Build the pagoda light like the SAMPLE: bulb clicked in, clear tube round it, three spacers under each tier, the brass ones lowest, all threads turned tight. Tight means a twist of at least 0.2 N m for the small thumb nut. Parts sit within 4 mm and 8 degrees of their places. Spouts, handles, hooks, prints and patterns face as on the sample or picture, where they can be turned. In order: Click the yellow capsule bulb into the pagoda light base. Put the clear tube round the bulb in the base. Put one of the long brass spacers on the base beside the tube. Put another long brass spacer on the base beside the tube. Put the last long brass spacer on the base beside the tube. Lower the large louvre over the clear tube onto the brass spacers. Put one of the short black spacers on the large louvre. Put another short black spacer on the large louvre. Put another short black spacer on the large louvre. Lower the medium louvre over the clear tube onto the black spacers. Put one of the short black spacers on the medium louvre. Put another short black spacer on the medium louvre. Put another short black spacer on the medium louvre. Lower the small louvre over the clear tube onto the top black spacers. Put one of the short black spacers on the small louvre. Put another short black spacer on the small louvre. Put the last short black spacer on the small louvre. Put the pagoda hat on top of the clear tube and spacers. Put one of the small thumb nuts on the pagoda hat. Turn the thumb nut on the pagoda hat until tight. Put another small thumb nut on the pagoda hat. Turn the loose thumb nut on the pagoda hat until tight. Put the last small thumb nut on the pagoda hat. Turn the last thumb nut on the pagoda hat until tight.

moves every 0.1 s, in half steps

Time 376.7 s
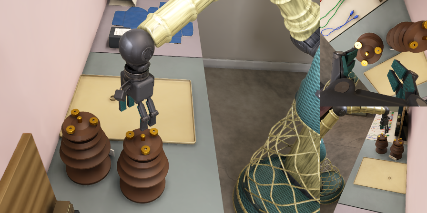C544 R491656408499600500436500577090e579567484

R542474516
R527486509
R513494505
hold
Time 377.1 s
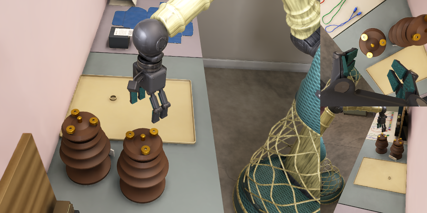C544 R498653410500600500436500577090e584561487

hold
hold
hold
hold
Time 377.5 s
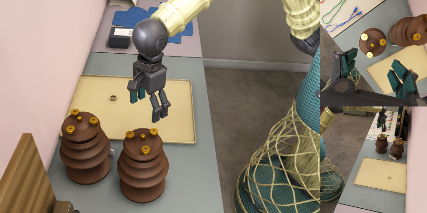C544 R498652410500600500436500577090e584561487

hold
hold
hold
hold
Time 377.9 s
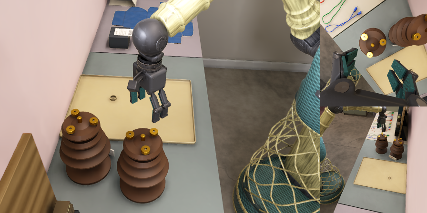C544 R498652410500600500436500577090e584561487

hold
hold
hold
hold
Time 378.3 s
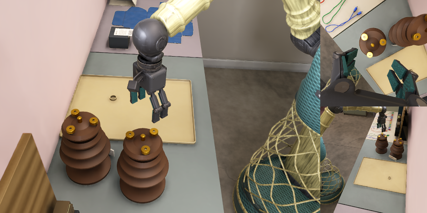C544 R498652410500600500436500577090e584561487

done
